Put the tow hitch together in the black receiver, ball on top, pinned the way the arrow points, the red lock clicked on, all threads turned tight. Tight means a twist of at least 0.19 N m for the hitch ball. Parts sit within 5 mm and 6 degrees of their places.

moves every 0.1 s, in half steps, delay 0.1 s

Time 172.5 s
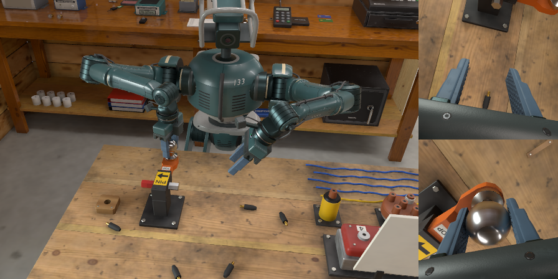C536 R469700506501600500553499585047e406644546 L518681464442581506511500599049e606650508

R500500498500614502500
R500500498500614502500e510474510
R500500498500612502500
R500500498500612502500
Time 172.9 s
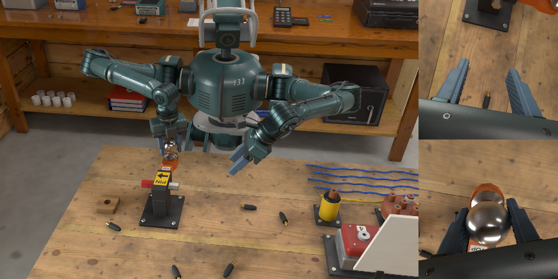C536 R469700506501600500598499520047e407640548 L518682464442581506511500599049e606650508

R498500498500612502500e514470510
R498500498502612504500
R498500498504612504500
R498502498504612502500
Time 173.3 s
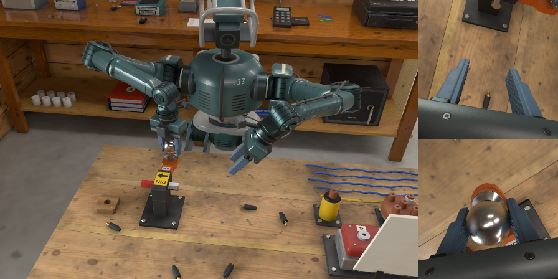C536 R469701505501600499583499445047e409635550 L518681464442581506511500599049e606650508

R498500498502614502500e522466510
R498500500502616502500
R500500500502614502500
R502500500502612500500
